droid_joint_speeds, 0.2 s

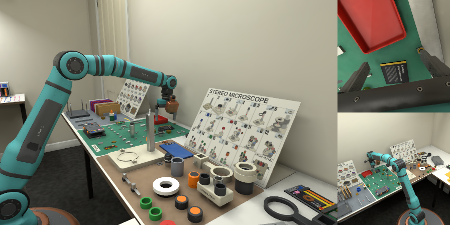R joints 36 25 81 1 78 108, 725 -484 823, -4 6 -100, 58 -81 -8, 105. Base. Camera -507 -795 1182, 94 22 -24, 23 -97 0

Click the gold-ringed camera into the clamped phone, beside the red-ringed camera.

[0.00, 0.02, 0.07, 0.00, -0.08, 0.00, 0.04, 0.000, 0.000, 0.00]
